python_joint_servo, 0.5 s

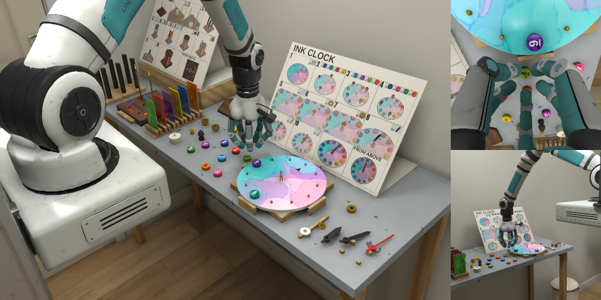R joints -21 52 96 0 33 -100, 575 198 73, -1 0 -100, -51 86 0, 31, tips 0 -23 146, 22 -7 147, 14 19 146, -14 19 147, -22 -7 146. Torso joints 812. Base. Camera -62 -584 721, 48 68 -55, 79 -61 -7
arm.servo_j([-0.366, 0.905, 1.672, -0.001, 0.569, -1.737])
arm.gripper.move(0.031)
arm.move_thumb(0.000, -0.023, 0.146)
arm.move_index(0.022, -0.007, 0.147)
arm.move_middle(0.014, 0.019, 0.146)
arm.move_ring(-0.014, 0.019, 0.147)
arm.move_little(-0.022, -0.007, 0.146)
torso.move(0.812)
base.move(0.000, 0.000, 0.000)

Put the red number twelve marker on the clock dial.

arm.servo_j([-0.447, 1.114, 1.284, -0.003, 0.745, -1.187])
arm.move_index(0.022, -0.007, 0.146)
arm.move_middle(0.014, 0.019, 0.147)
arm.move_little(-0.022, -0.007, 0.145)
